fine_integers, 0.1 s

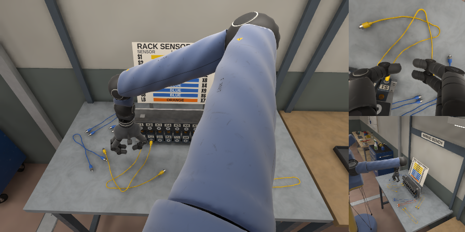R 698 -59 107, -3 9 -100, -22 97 9, 24, tips 0 -24 158, 15 22 160, -15 22 160. Base. Camera 157 -264 853, 72 -1 -70, -2 -100 0
69841,-5921,10683,3532,-31011,-1440,2373,0,-2401,15838,1517,2205,16002,-1517,2240,16002,0,0,0

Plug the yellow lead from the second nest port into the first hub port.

71764,-5,9776,5256,-30710,-993,2397,0,-2470,15908,1517,2210,16025,-1517,2297,16004,-3,1,3
